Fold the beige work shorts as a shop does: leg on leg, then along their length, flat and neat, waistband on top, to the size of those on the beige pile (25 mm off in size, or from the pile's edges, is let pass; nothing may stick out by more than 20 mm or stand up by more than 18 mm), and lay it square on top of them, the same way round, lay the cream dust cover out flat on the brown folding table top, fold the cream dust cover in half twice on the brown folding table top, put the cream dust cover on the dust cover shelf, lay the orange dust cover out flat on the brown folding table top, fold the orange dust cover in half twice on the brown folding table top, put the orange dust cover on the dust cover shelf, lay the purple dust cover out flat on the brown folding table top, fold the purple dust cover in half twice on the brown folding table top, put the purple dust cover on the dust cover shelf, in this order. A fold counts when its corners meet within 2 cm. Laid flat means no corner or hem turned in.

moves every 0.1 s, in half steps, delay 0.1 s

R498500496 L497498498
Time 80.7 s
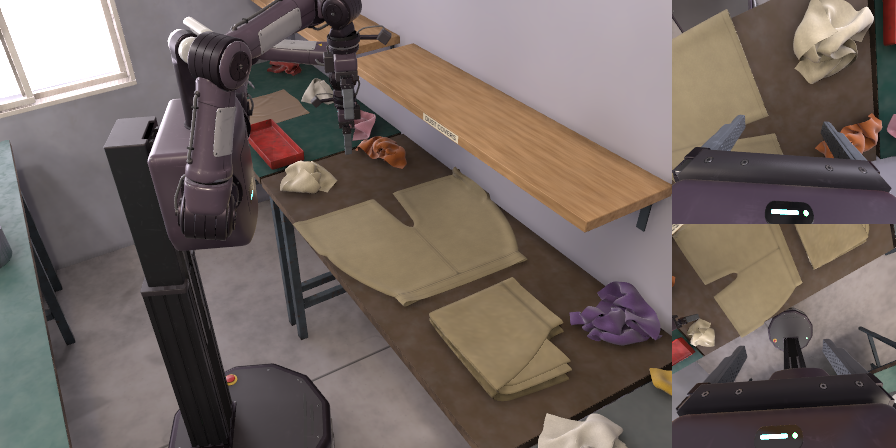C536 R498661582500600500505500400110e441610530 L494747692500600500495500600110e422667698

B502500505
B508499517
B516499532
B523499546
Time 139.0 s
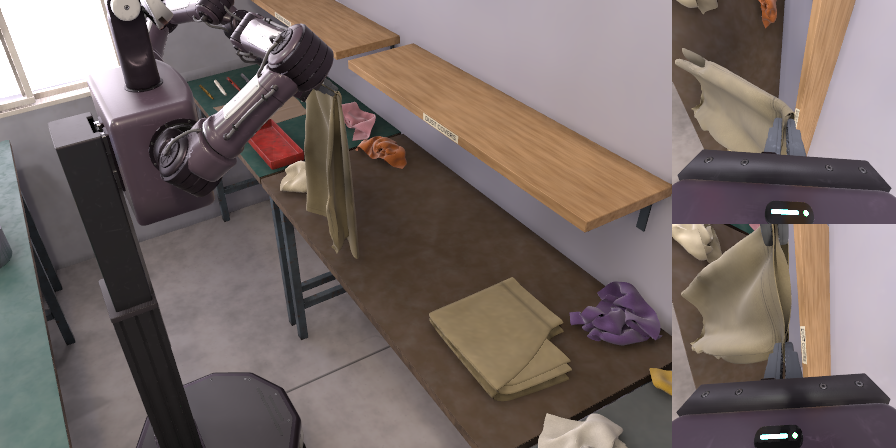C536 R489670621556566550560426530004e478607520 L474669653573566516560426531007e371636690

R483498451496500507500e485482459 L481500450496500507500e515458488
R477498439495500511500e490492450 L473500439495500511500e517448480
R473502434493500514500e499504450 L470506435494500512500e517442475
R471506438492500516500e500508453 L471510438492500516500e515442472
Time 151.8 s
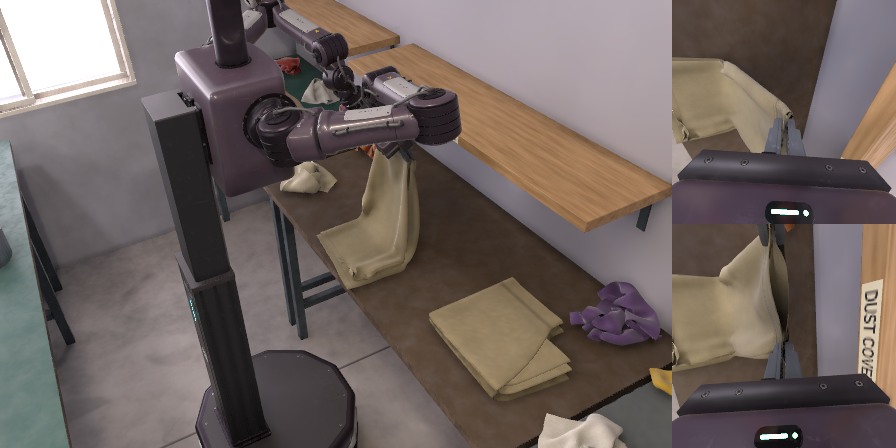C536 R536718622533586538578452540004e538641528 L520718653551586504578452540006e443641709

R493436496501500498500 L493434496
R496434496502500496500e490466493 L496434496503500499500
R496436494502502496500e487458491 L498434495504500496500
R496436494503500495500e481450488 L499434493503500495500e490456488
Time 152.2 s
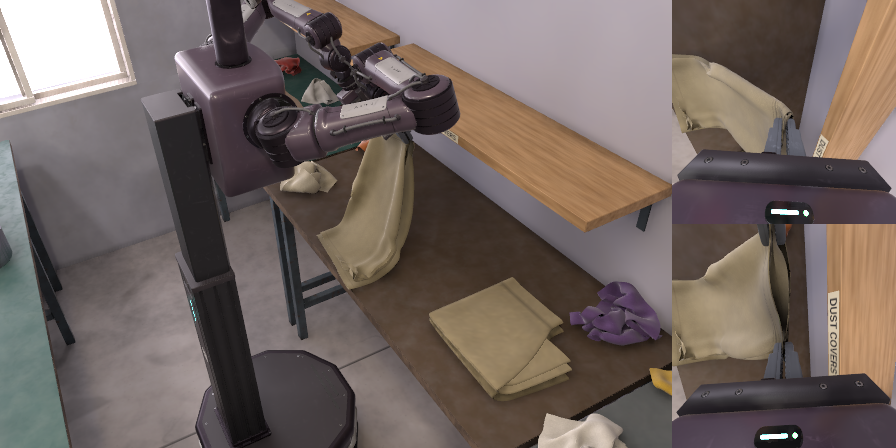C536 R535703621535585539577450539004e536633526 L519703653552585505578450539006e441635708

R498434495504500493500e480456486 L496434494503500495500e484448487
R497432496504500493500e478456487 L496434494504500493500e485456490
R497434496504500493500e476454486 L498434495504500493500e482454487
R499434497504500493500e476460486 L500432496504500491500e481454484
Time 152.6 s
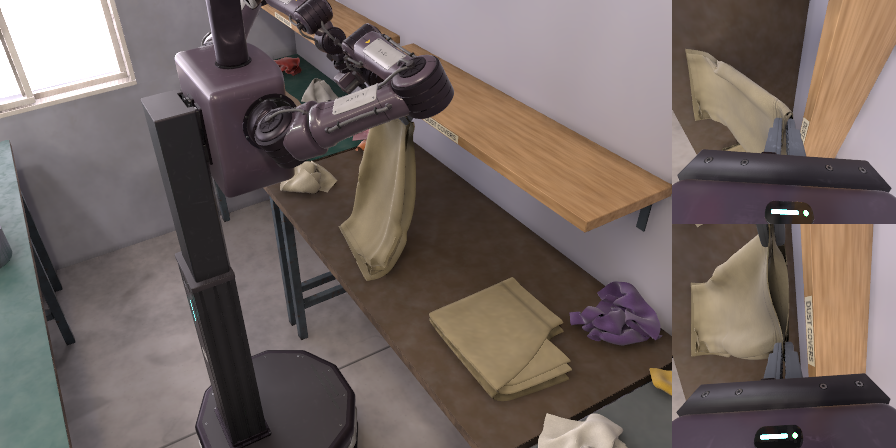C536 R535689620539582541575445538004e530623523 L519689651556583507575446538006e437623705

R501434498504500491500e472460484 L502432496504500491500e481460484
R504434497504500491500e472462484 L504434497504500491500e478460482
R505434498505500489500e474466485 L507434499505500489500e479464483
R506434501506500487500e470464485 L509434500506500487500e478466482
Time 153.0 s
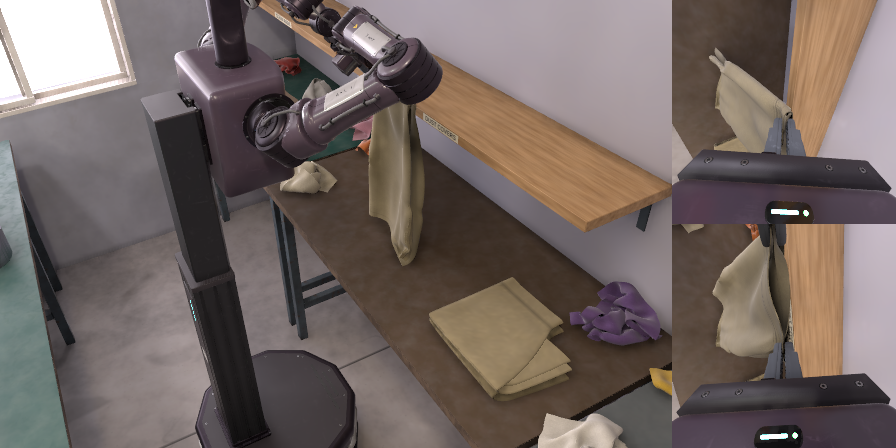C536 R536675620545578544571439536004e524614519 L520674651562578510571439536006e432614701

R508434502506500487500e471470486 L509434500506500487500e476466481
R511436501506500487500e481482488 L509438500506500487500e481474484
R509452500505500489500 L506454501505500489500
R504470500504500493500 L504472500504500493500
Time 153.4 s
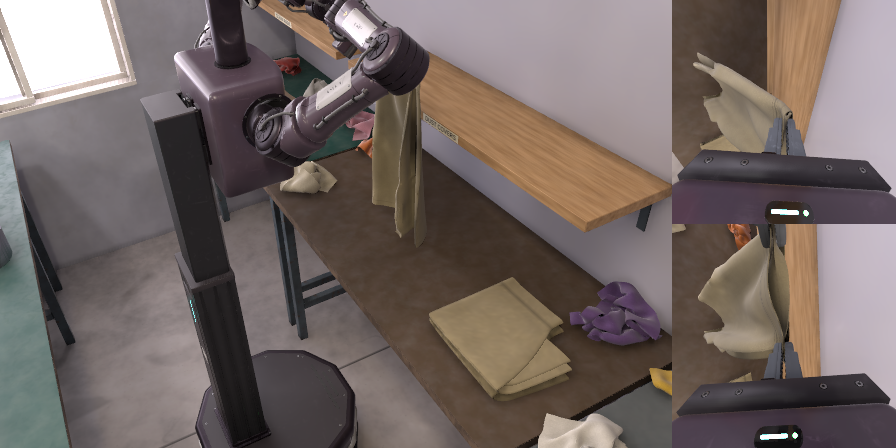C536 R538662621551572547565432533004e519609516 L522662651569572513565431533006e427609698

R502486501 L502486501
R500494500501500498500
R496498498
hold
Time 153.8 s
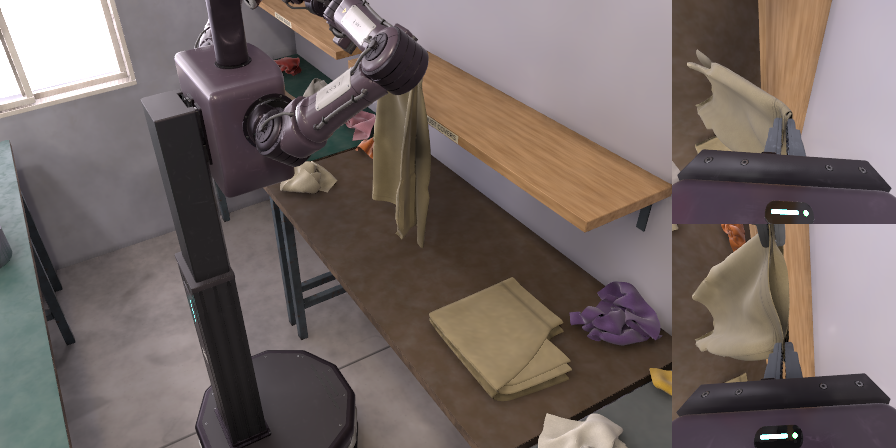C536 R539660621552571548564431533004e519609516 L523660652569571514564431532006e427608698

hold
hold
hold
L497498496
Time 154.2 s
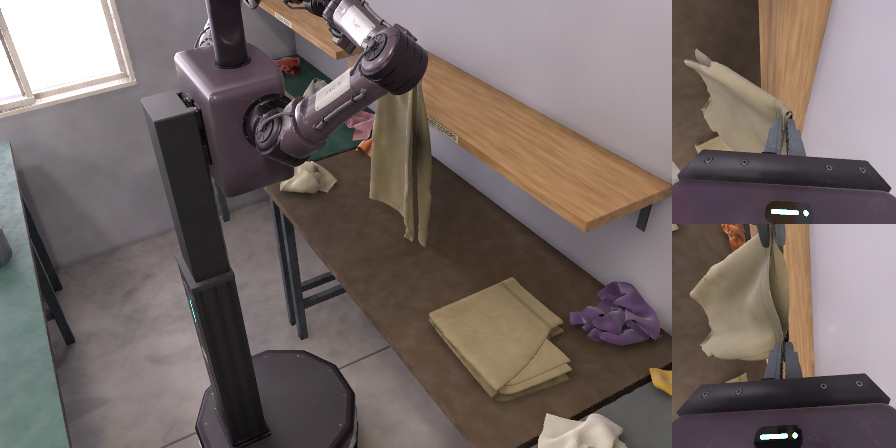C536 R539660621552571548564431533004e519609516 L523660652569571514564431532006e427608698

hold
hold
hold
B500499500
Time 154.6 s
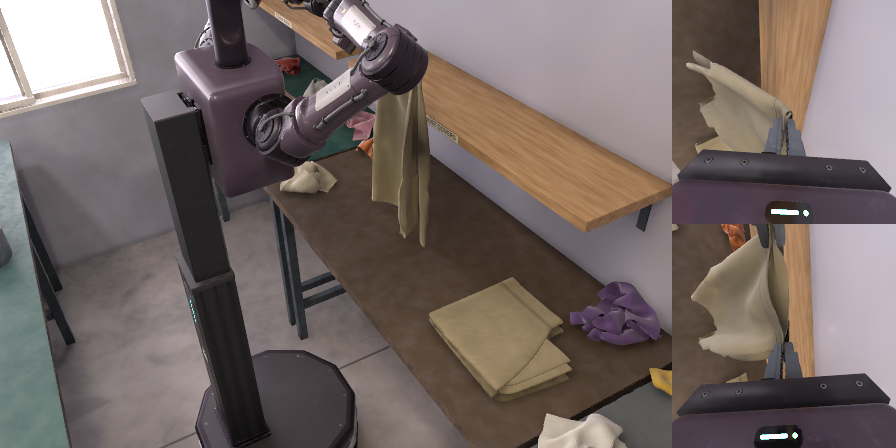C536 R539660621552571548564431533004e519609516 L523660651569571514564431532006e427608698

R496498498 B499495500
R497498496 B499488500
B498480500
B497473500
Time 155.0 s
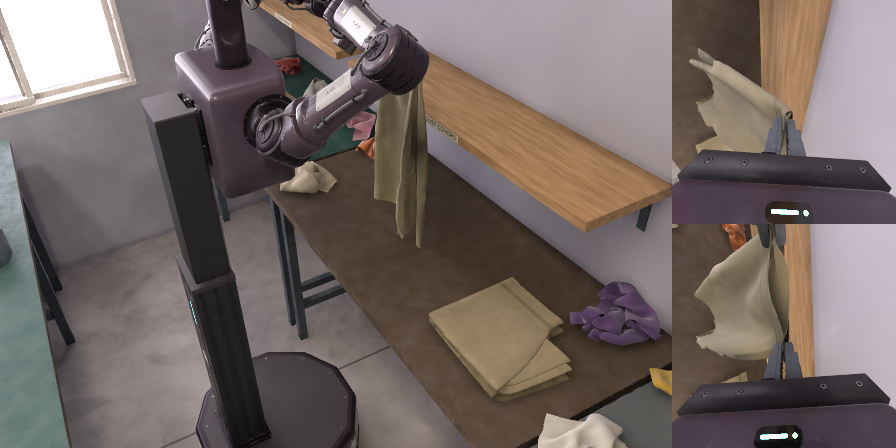C536 R540660617552571548564431533004e520609511 L524660648570571513564431533006e429608693

B497466501
B497460501
B496455501
B495450500
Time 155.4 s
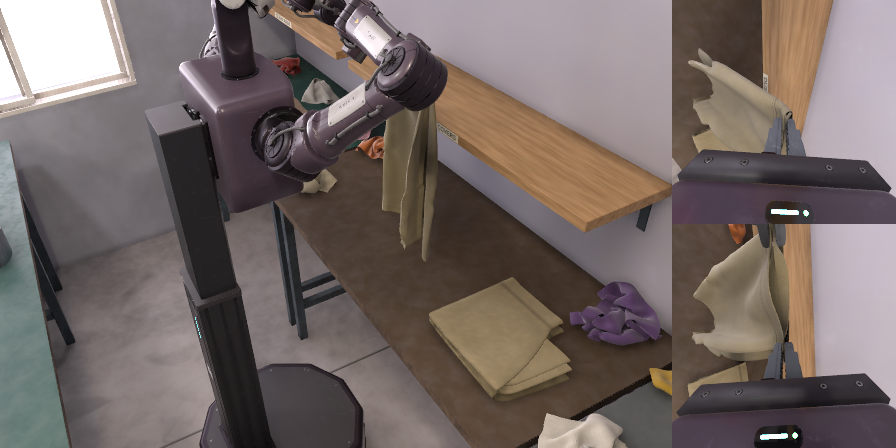C536 R547660600552571548564431533004e527609495 L531660631569571514564431532006e435608677

B494446500
B494443501
B494440501
B494438501
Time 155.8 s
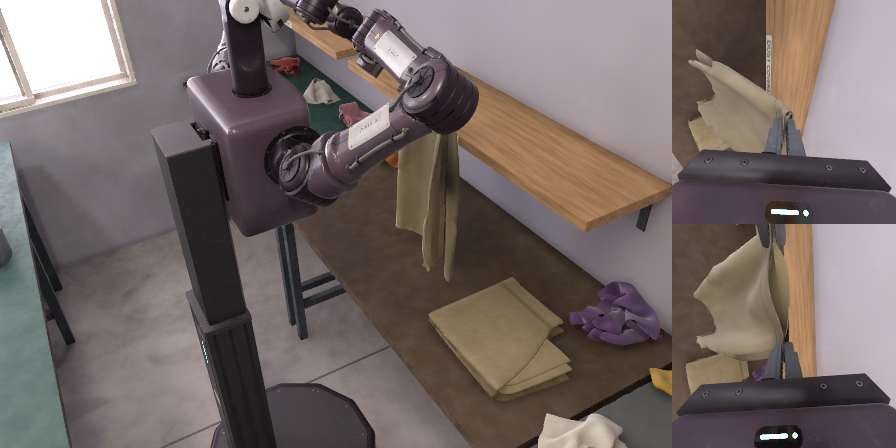C536 R555660577552571548564431533004e536609472 L539660608569571514564431533006e444608653

B494438501
B494438500
B494439500
B494441501
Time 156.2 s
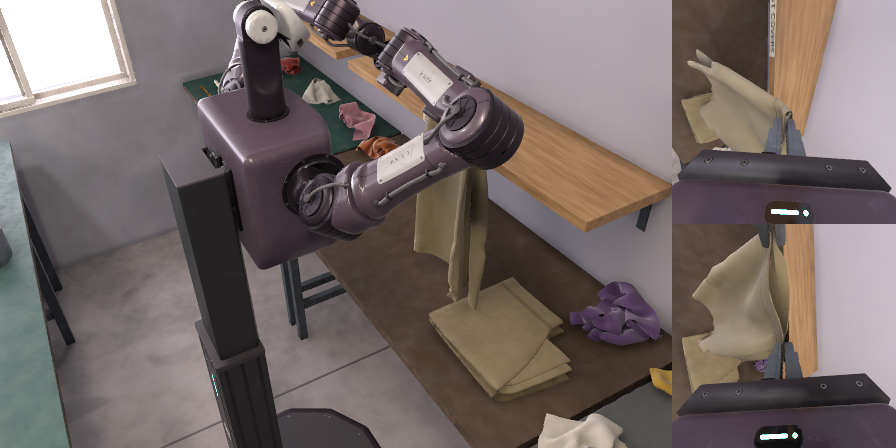C536 R566660551552571548564431533004e546609446 L550660581569571514564431533006e454608627

B495445501
B495449501
B495453501
B496458500
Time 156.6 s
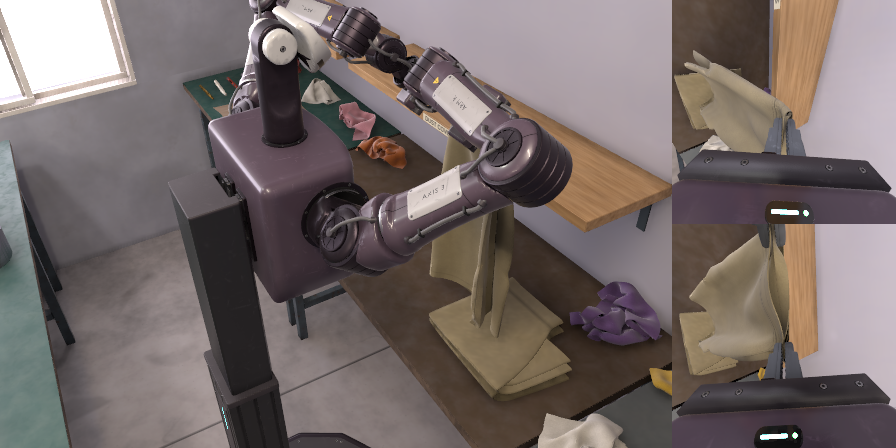C536 R574660529552571549564431533004e555609424 L558660559569571515564431533006e462608605

B497464500
B497470500
B498477501
B499484501
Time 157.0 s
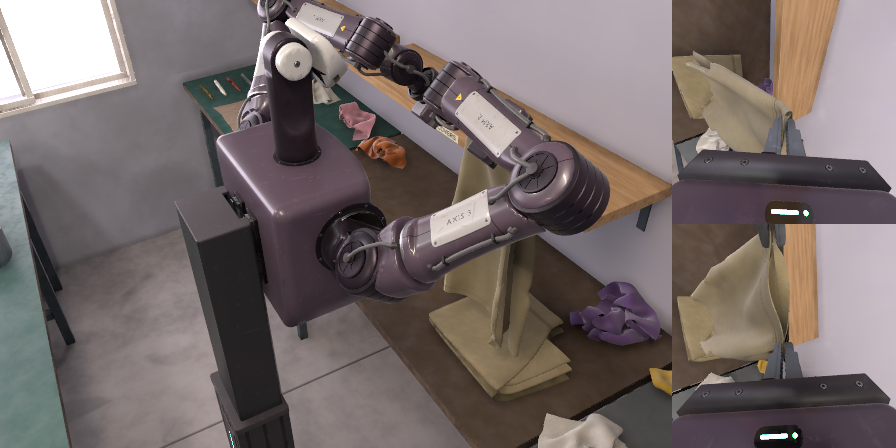C536 R580660516552571549564431533004e560609412 L563660547569571515564431533006e467608593

B499492500
hold
hold
hold
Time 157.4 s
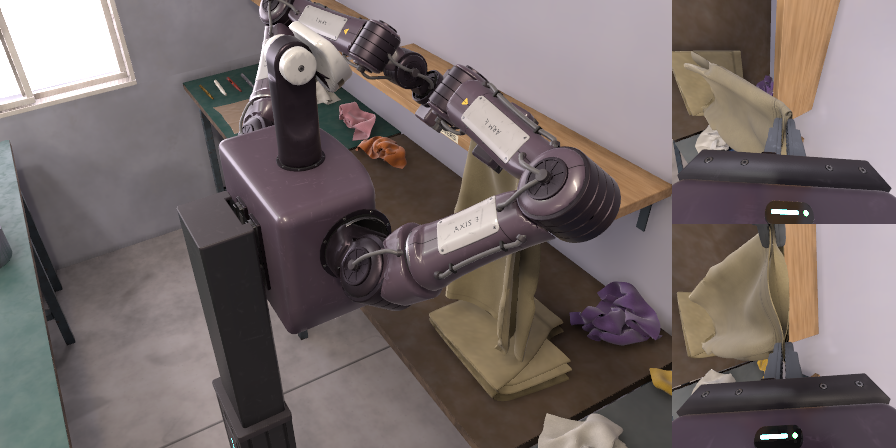C536 R580660515552571548564431533004e561609410 L564660545569571514564431533006e467608591

hold
hold
hold
hold
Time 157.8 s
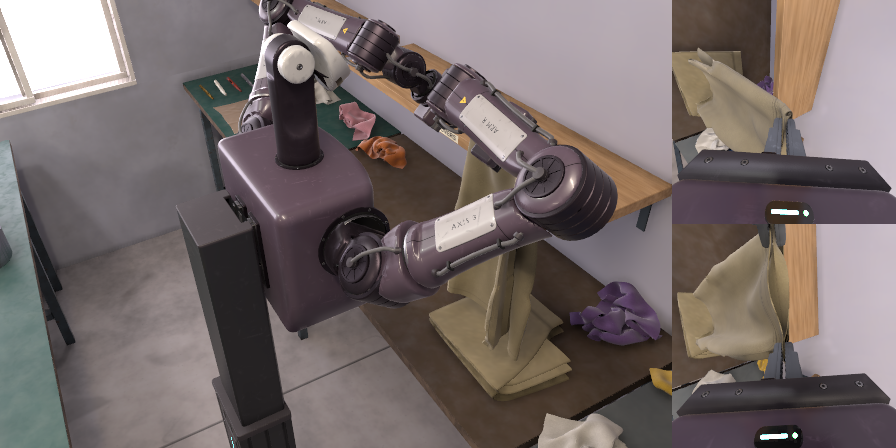C536 R580660515552571548564431533004e561609410 L564660545569571514564431533006e468608591

L496498500
hold
hold
hold
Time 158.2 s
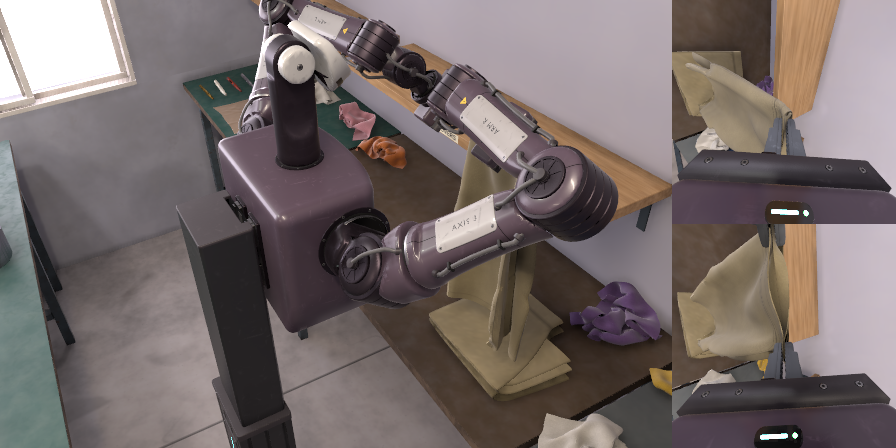C536 R580660515552571548564431533004e561609410 L564660545569571514564431533006e467608591

hold
hold
hold
hold
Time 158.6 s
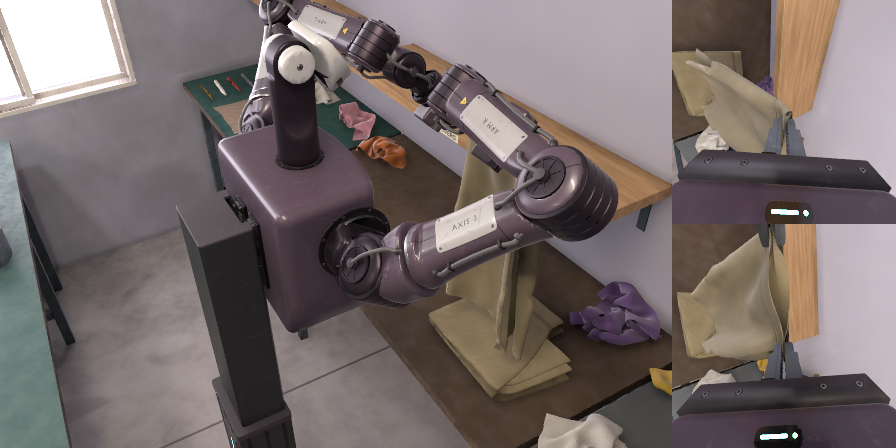C536 R580660515552571548564431533004e561609410 L564660545569571514564431533006e467608591

hold
hold
hold
hold
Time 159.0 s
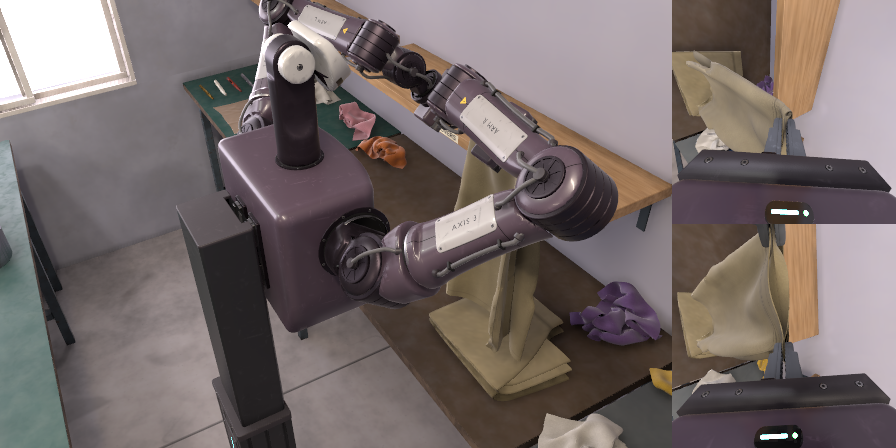C536 R580660515552571548564431533004e561609410 L564660545569571514564431533006e467608591

hold
hold
hold
hold
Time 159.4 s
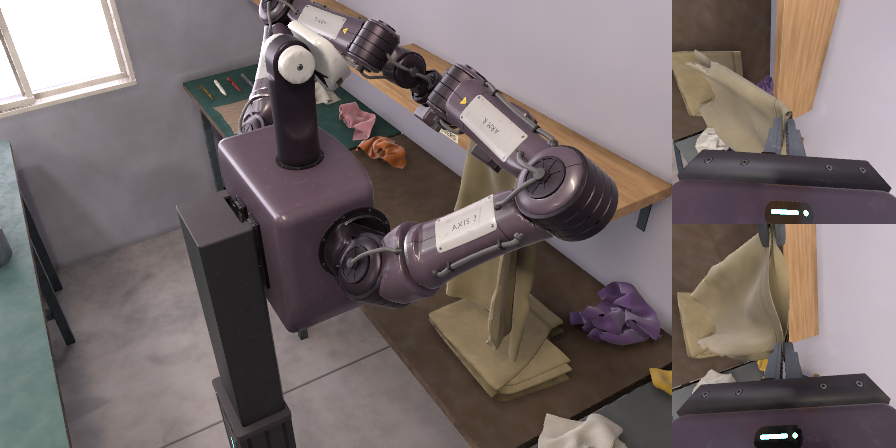C536 R580660515552571548564431533004e561609410 L564660545569571514564431533006e467608591

hold
hold
hold
hold
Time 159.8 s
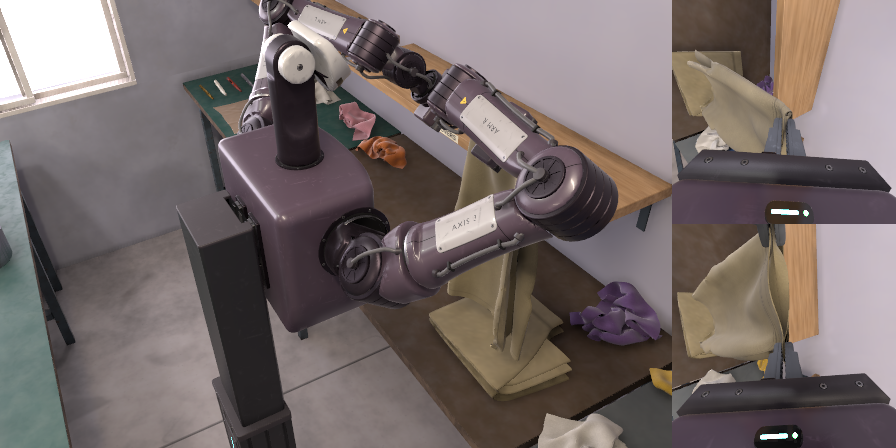C536 R580660515552571548564431533004e561609410 L564660545569571514564431533006e467608591

hold
hold
hold
hold
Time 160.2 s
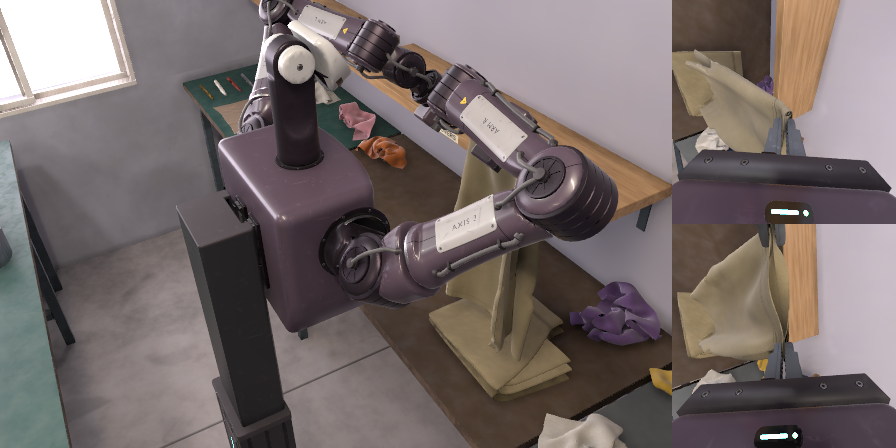C536 R580660515552571548564431533004e561609410 L564660545569571514564431533006e467608591

hold
hold
hold
hold
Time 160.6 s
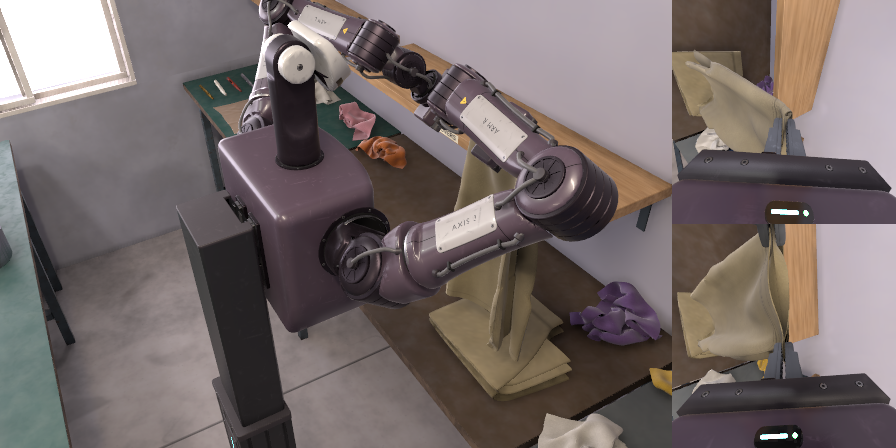C536 R580660515552571548564431533004e561609410 L564660545569571514564431533006e467608591

hold
hold
hold
hold
hold
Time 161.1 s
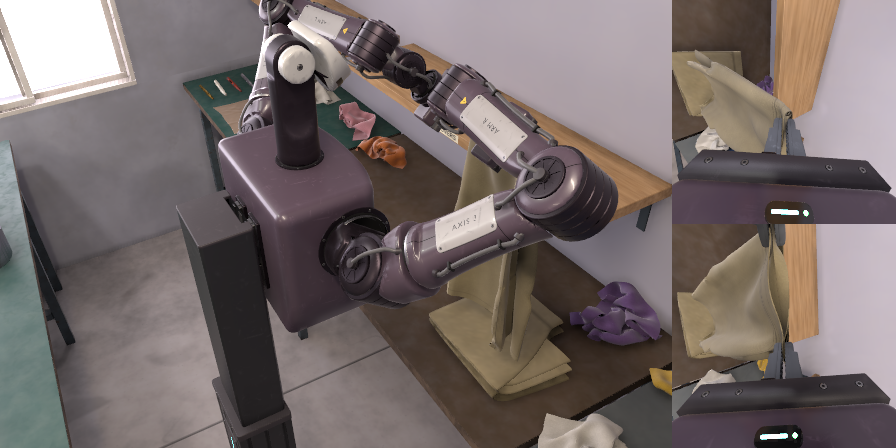C536 R580660515552571548564431533004e561609410 L564660545569571514564431533006e467608591

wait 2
R504498500 L508500502
R517498502501502498500 L521500507
R535498507 L537500510501502498500
R551498510502502496500 L552498513502502496500
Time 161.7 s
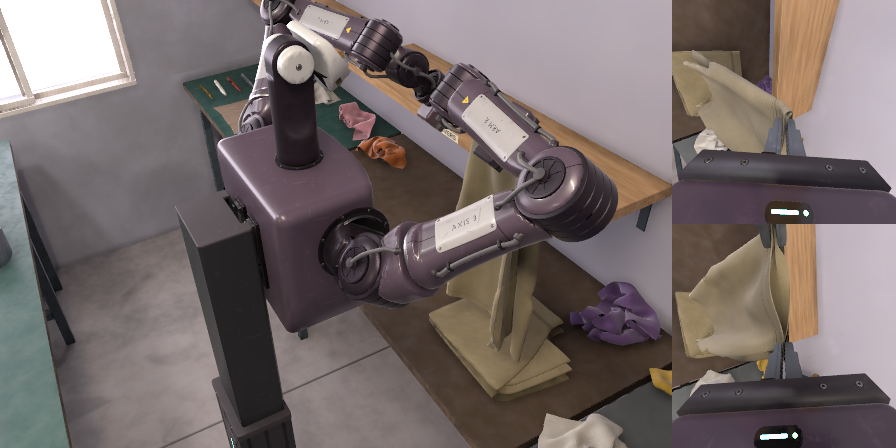C536 R583660515552570548564430533004e562610410 L567660546570570514564430533006e470609590

R564500515503500495500 L565498518503500495500
R576500519503500495500e515514510 L573500520503500495500e540502487
R578502522503500495500e515512514 L577502522503500495500e540504487
R571506523503500495500e518514518 L569506522503500495500e541508490
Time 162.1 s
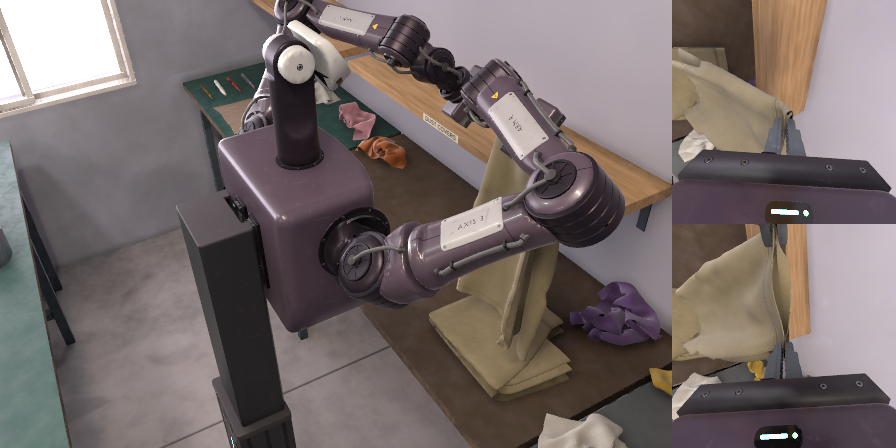C536 R596661519554569549562429532004e565613412 L581661550571569515562429532006e476609589

R545516514 L544516516
R512526504 L512526506
R473540491500500500500 L472542490499500502500
R441554479497500505500 L441556479497500505500
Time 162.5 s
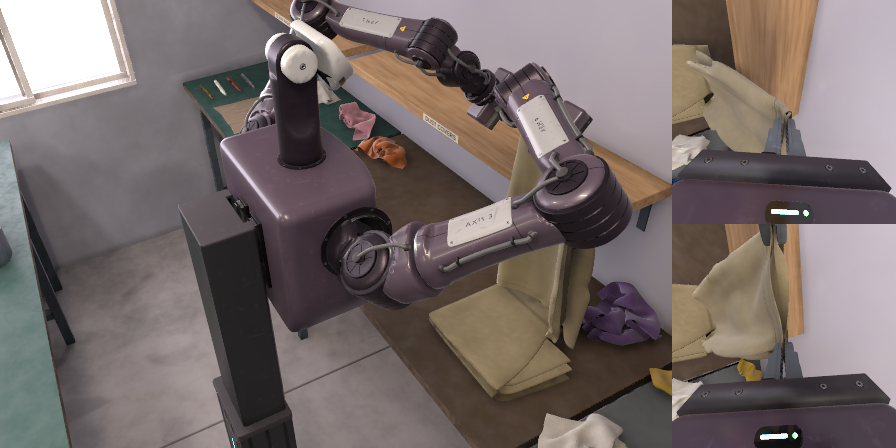C536 R607666522555568549561427531004e568616413 L591666553572568516561427531006e482612589

R429558472495500511500 L428560474493500510500
R428554474493500514500e501502498 L426554473493500514500e490510511
R431546476492500516500 L430548475492500516500e490504506
R434538475492500516500 L435542478492500516500e489506508
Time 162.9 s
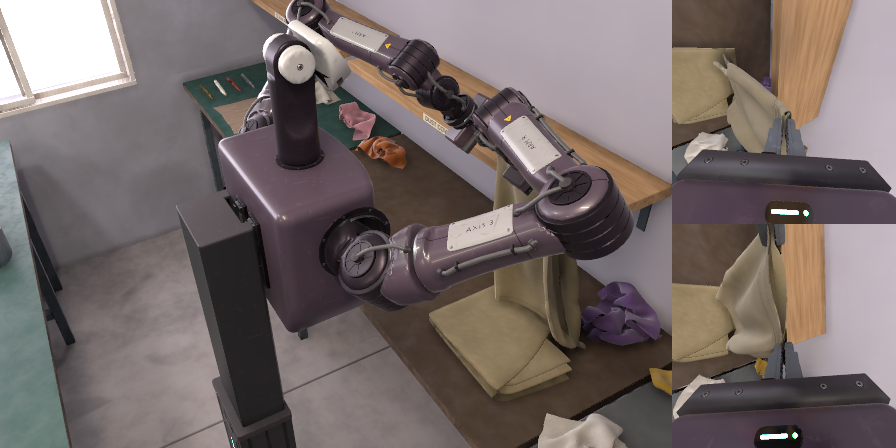C536 R594677517550573547566433534004e568618412 L578678548567573513566433534006e480614591

R441530479492500516500 L443532480493500514500
R449524481494500512500 L451522481494500512500
R461518484495500509500 L463514485495500509500
R473510491497500505500 L476508490497500505500
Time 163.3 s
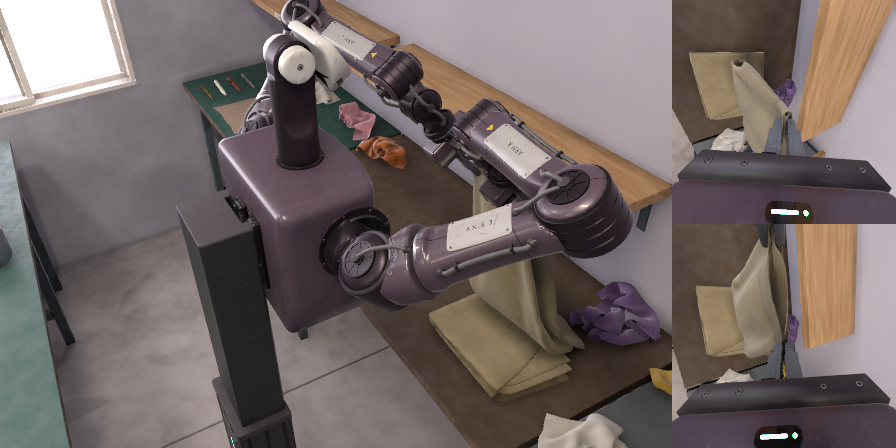C536 R580686512541581542573443537004e568618412 L564686544558581508573443537006e477616593

R487504495498500504500 L487504495498500504500
hold
R498498499 L498498499
hold
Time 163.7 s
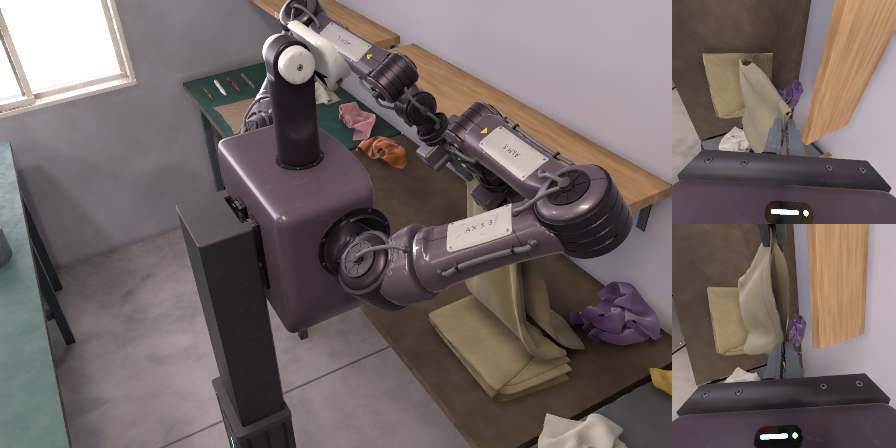C536 R578687511539582542575445538004e568618412 L562687543557582507575445538006e477616594

hold
hold
hold
hold
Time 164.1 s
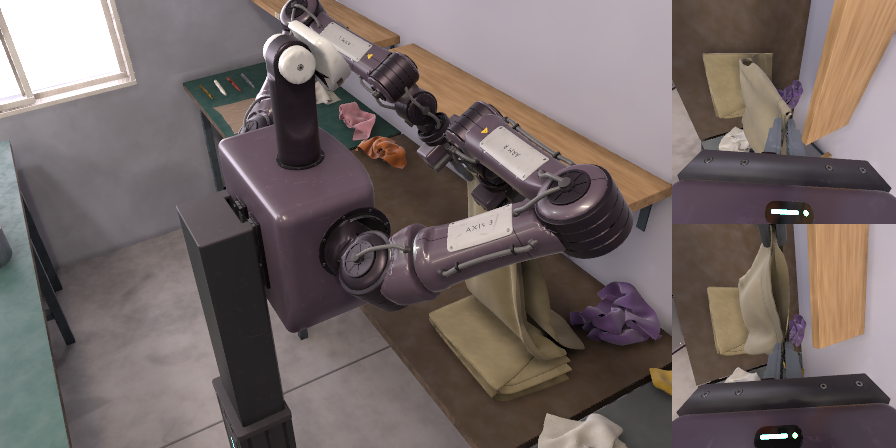C536 R578687511539582542575445538004e568617412 L562687543557582507575445538006e477616593

hold
hold
hold
hold
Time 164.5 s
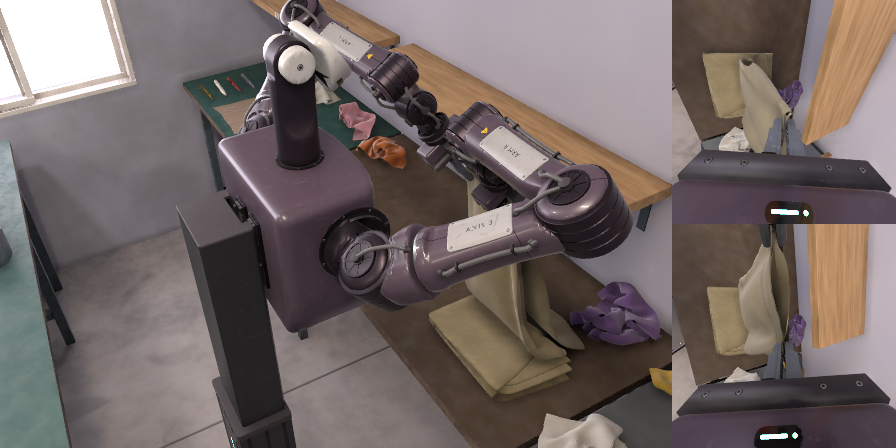C536 R578687511539582542575445538004e568618412 L563687543557582507575445538006e477616593

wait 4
R491498495498500504500 L491498495499500502500
R484498492497500505500 L484498492497500505500
R477500488495500509500 L477498488495500509500
R472500485495500511500 L472498485496500512500
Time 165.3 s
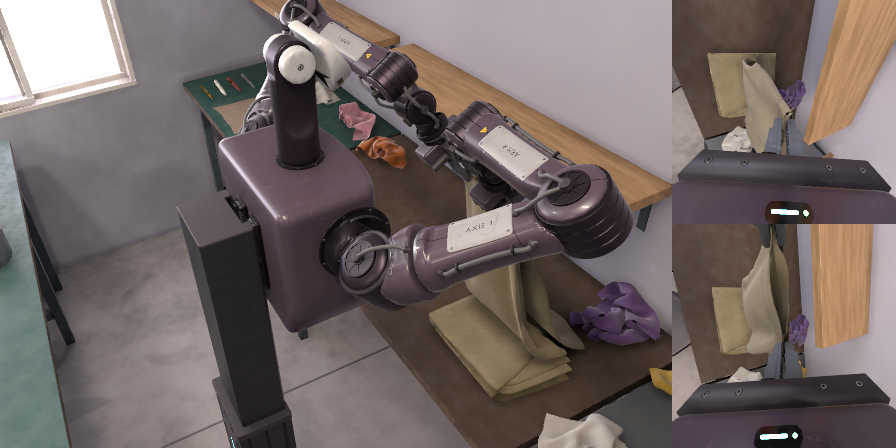C536 R576687510536584540577449539004e568617412 L560687541553584505577449539006e477616593

R470500484495500511500 L470500484496500512500
R470500484494500512500 L470500484495500511500
R471500483494500512500e496494498 L470500484494500512500e494496499
R472500485495500511500 L472500485494500512500
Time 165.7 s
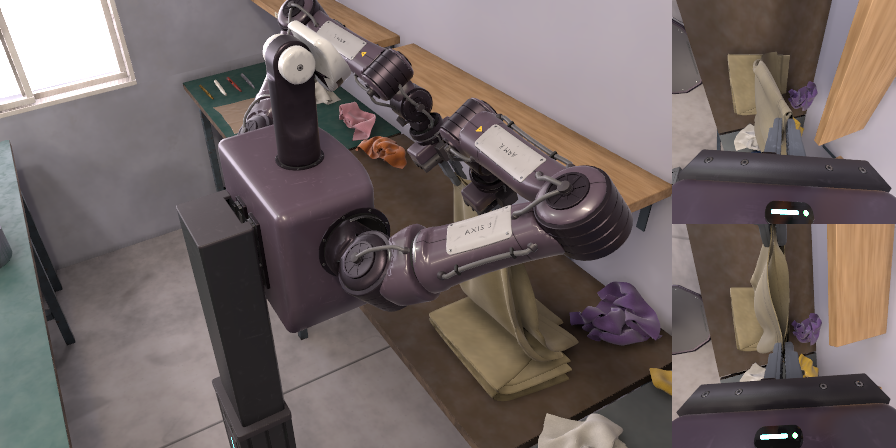C536 R569687507528589536581458541004e567617411 L554687538546589502581458541006e476615593

R477500488495500509500 L477500488495500509500
R484500492 L486500493497500505500
R493498496498500504500 L493500496
R496498498
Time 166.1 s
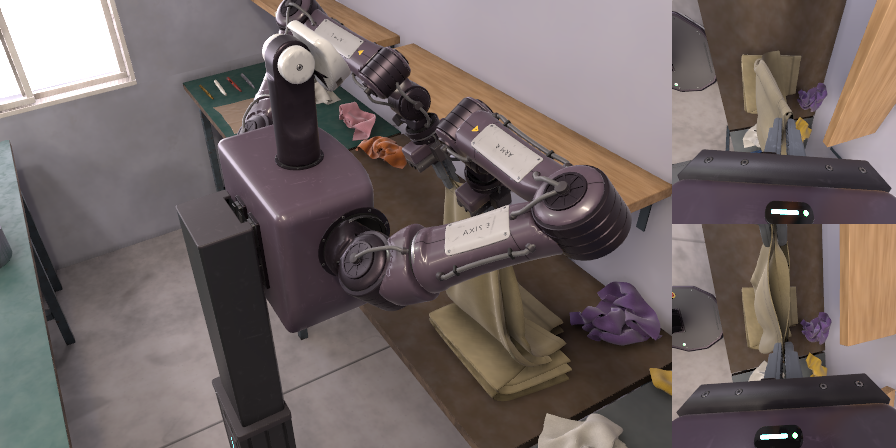C536 R566687505524591534583463542004e567617410 L551688537541591500583462542006e476614593

hold
hold
hold
hold
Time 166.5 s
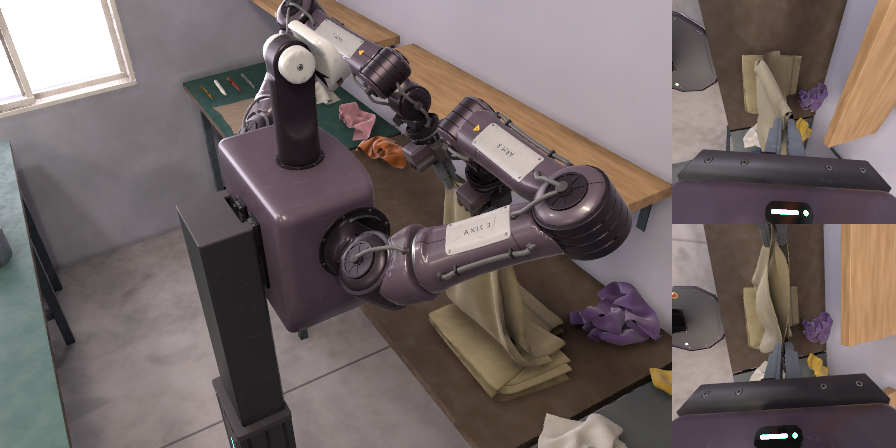C536 R566687505524591534583463542004e567617410 L551688537541591500583462542006e476614593

R500492500501500498500 L498492499
R502484501502500496500 L502484501501500498500
R504474502501500494500 L505474503503500495500
R507470504501500494500 L505468503504498493500
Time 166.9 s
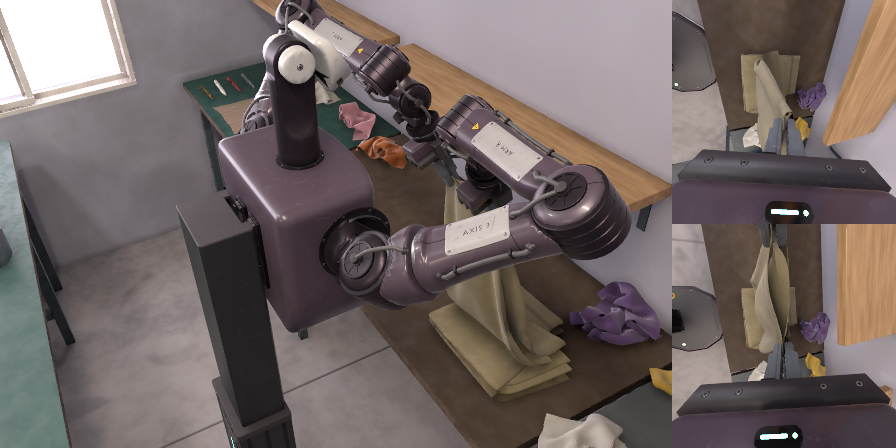C536 R567684506526590535582460541004e566616410 L552685537543590501582461541006e475614593

R507468504503500495500 L507468504502498492500
R509468505504500493500 L509470505504500493500
R511468505505500491500 L511468505505500491500
R511470505505500491500 L511468505505500491500
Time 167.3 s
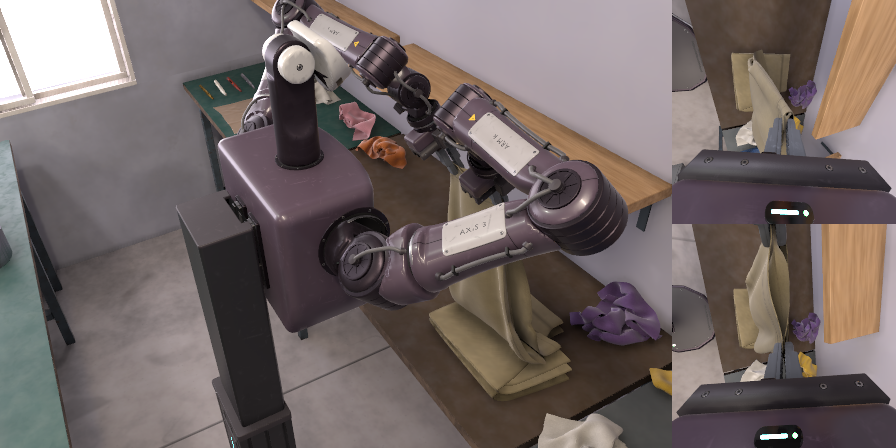C536 R570678507531588537580455540004e565614410 L554678538548588503579455541006e473612592

R511470505505500491500e490490497 L511470505505500491500e492490494
R511470505505500489500e490488497 L511470505505500491500e492488494
R511470505505500489500e492490498 L512470506505500489500
R511470505505500489500e488486498 L512470506505500489500
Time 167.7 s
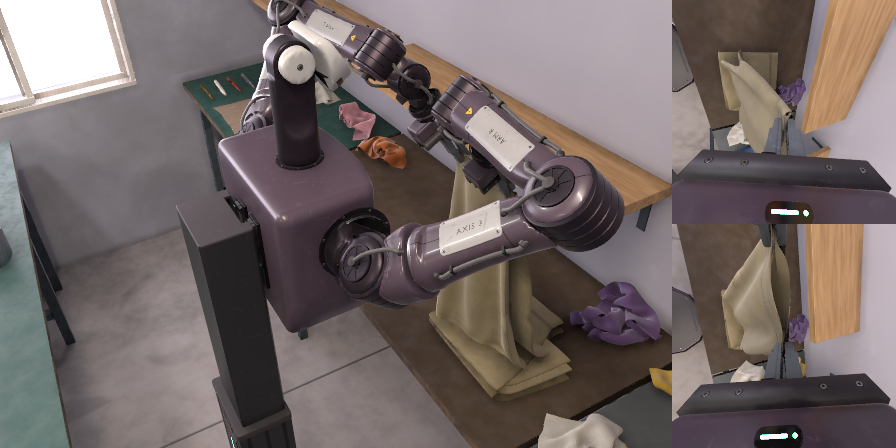C536 R573671508537584540576448539004e563612409 L557672540554584506576448539006e471610591

R512472506505500489500e482480495 L512472506505502489500
R514472507506500488500e484486496 L514472507506502488500
R514472507507502486500e492494498 L514472507506500488500
R514472507509502487500e496498498 L515472506507500486500
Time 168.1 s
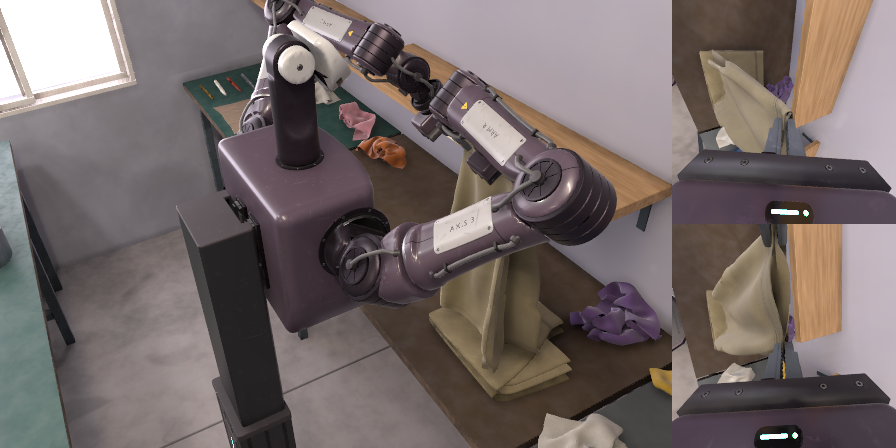C536 R576666510544578544571440536004e559609408 L561666542561579510571440536006e470609590

R515472506509502487500 L517474506509500487500
R514474503507502486500 L517476506509502487500
R512480504505500489500 L512482504505502489500
R505488503504500493500 L505488503504500493500
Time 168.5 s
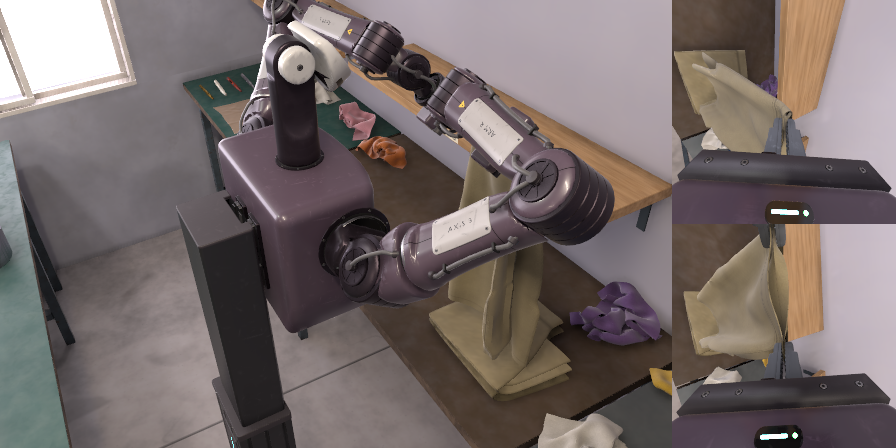C536 R580661512551572547566432532004e559608407 L565661543568572513566432531006e470608589

hold
R498498499 L498496499
hold
hold
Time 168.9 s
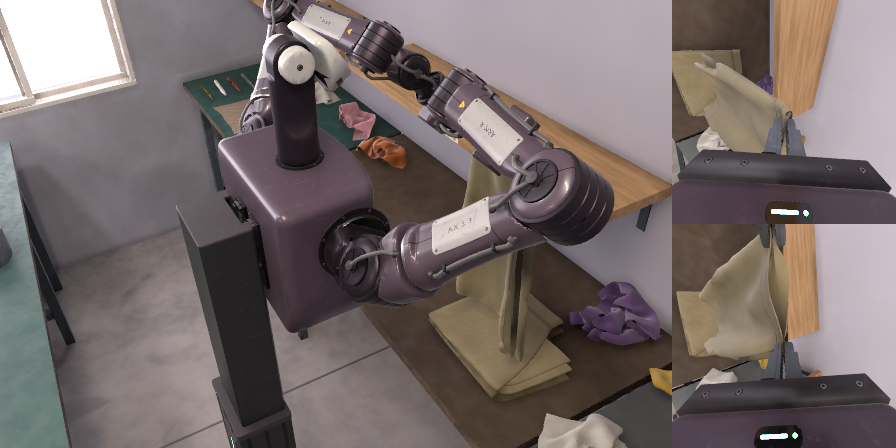C536 R581660512552571548565431531004e559608407 L566660543569571514565430531006e470607589

hold
hold
hold
hold
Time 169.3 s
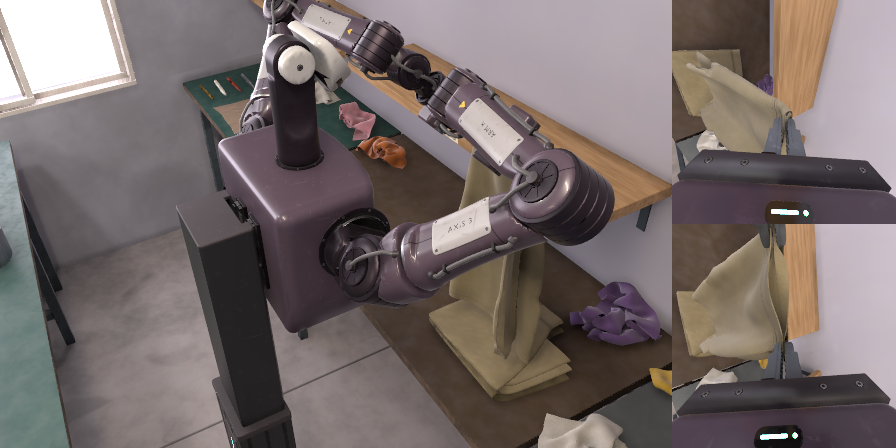C536 R581660512552571548565431531004e559608407 L566660543569571514565430531006e470607589

hold
hold
hold
hold
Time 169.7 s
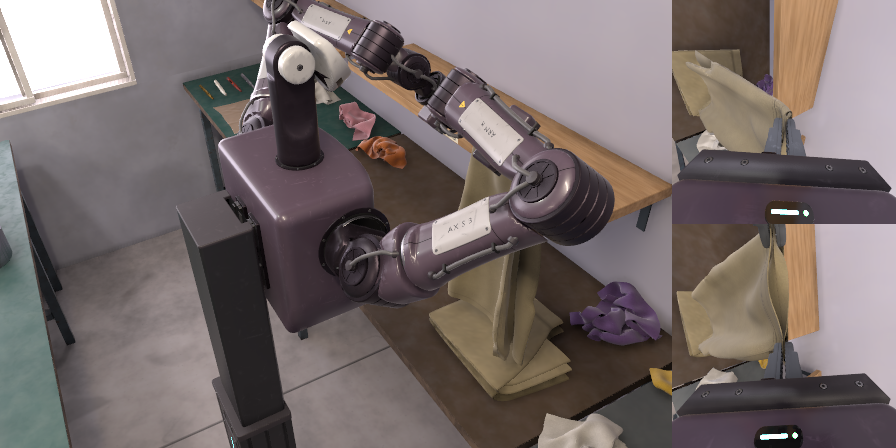C536 R581660512552571548565431531004e559608407 L565660543569571514565430531006e470607589

hold
hold
hold
hold
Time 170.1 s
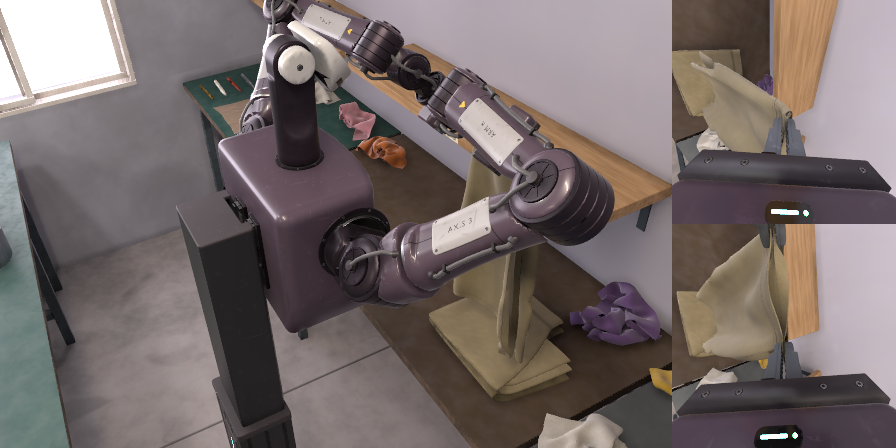C536 R581660512552571548565431531004e559608407 L565660543569571514565431531006e470607589

hold
hold
hold
hold
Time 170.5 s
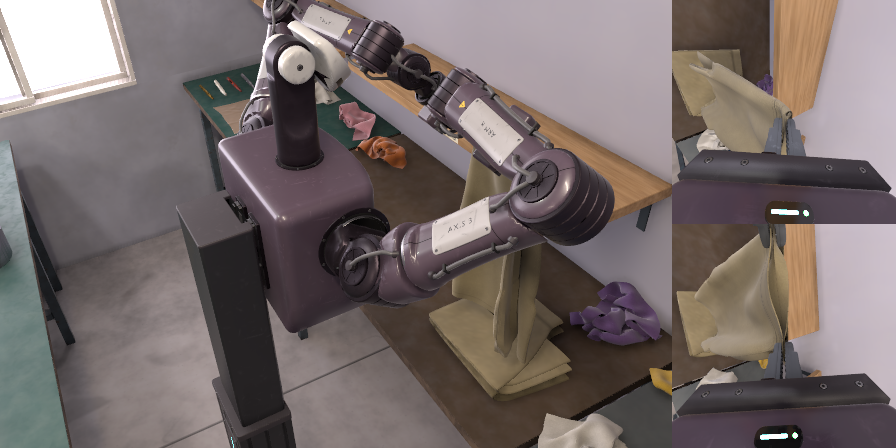C536 R581660512552571548565431531004e559608407 L565660543569571514565431531006e470607589

hold
hold
hold
hold
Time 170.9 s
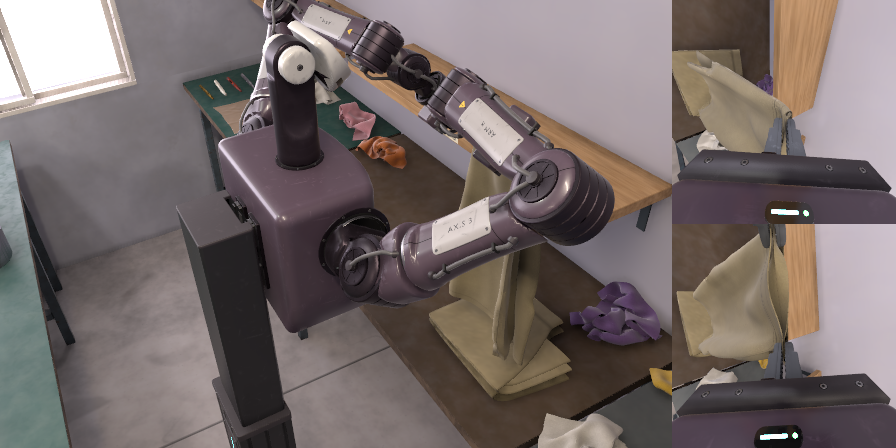C536 R581660512552571548565431531004e559608407 L565660543569571514565430531006e470607589

hold
hold
R506498501503502499500 L508498502502502501500
R516498504 L521498507
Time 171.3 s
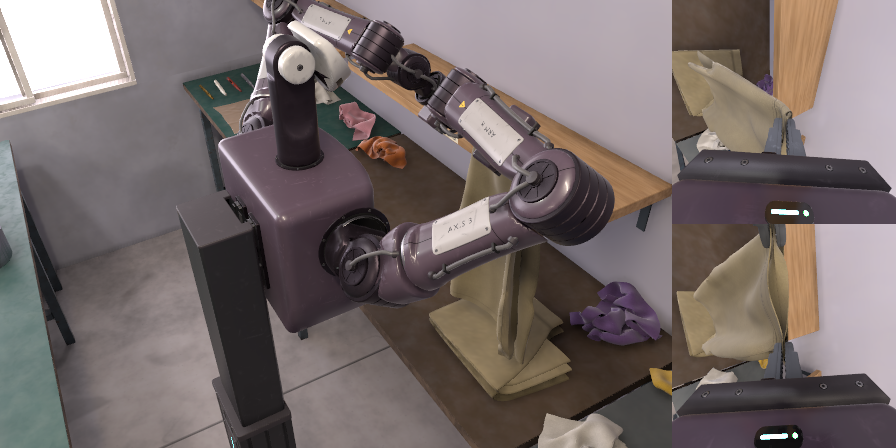C536 R581660512553570548565430530004e559608407 L566660544569571514565431530006e470607589

R534498508503502499500 L536500509503502499500
R550496512504500497500 L550500512503502495500
R564498515503500495500e513512505 L565500518503500495500e533502492
R574500518503500495500e514510512 L572500521503500495500e538502488
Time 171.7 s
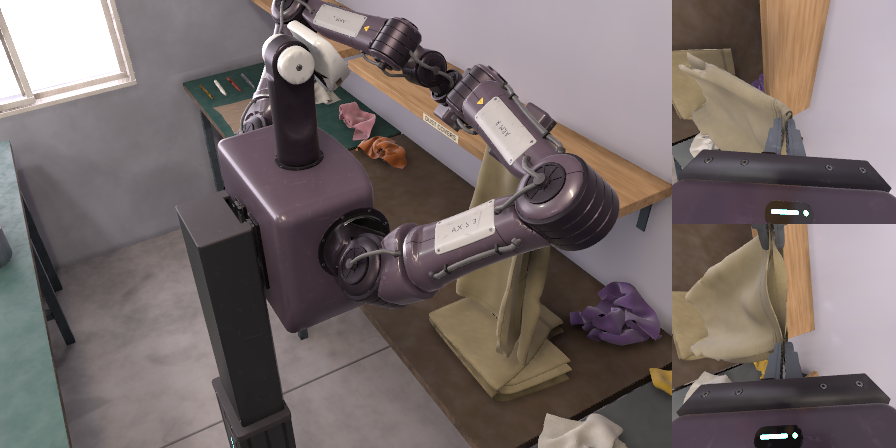C536 R592660515554569549564429529004e561611408 L578661547570570515564429528006e476608588

R577502522503500495500e518514518 L574500522503500495500e541508490
R571506523503500495500e519514521 L569504522e541512490
R545514517 L545514517502500496500e531512496
R513524505 L512528506e517512502
